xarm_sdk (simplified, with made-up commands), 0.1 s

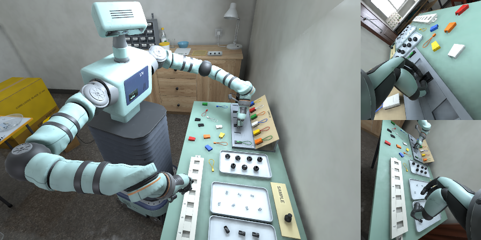R 503 -361 162, 1 0 -100, 50 87 1, 15, tips 14 20 91, 14 59 91, 5 36 62. L 580 202 16, -7 -2 -100, -25 97 0, 5, tips 14 -26 90, 16 -49 92, 6 -36 57. Base. Camera 659 -618 688, -37 69 -62, 90 42 -6
right.set_servo_cartesian([502.8, -361.0, 162.0, 179.7, 0.1, 150.1])
right.set_gripper_position(157)
right.move_thumb(13.9, 20.0, 90.9)
right.move_index(14.4, 58.5, 91.3)
right.move_middle(5.0, 36.4, 62.1)
left.set_servo_cartesian([580.4, 201.9, 16.1, -179.7, -4.1, -165.7])
left.set_gripper_position(47)
left.move_thumb(14.4, -25.5, 90.4)
left.move_index(15.8, -48.9, 91.9)
left.move_middle(5.7, -36.4, 57.4)
base.move(0.0, 0.0, 0.0)

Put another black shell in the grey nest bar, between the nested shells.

right.set_servo_cartesian([502.6, -360.7, 162.3, 179.7, 0.2, 150.1])
right.set_gripper_position(159)
right.move_thumb(13.9, 19.4, 90.9)
right.move_middle(5.0, 36.5, 62.2)
left.set_servo_cartesian([580.3, 201.9, 16.4, -179.7, -4.1, -165.7])
left.set_gripper_position(46)
left.move_thumb(14.9, -25.0, 90.4)
left.move_middle(5.7, -36.4, 57.3)
base.move(0.1, 0.2, 0.0)
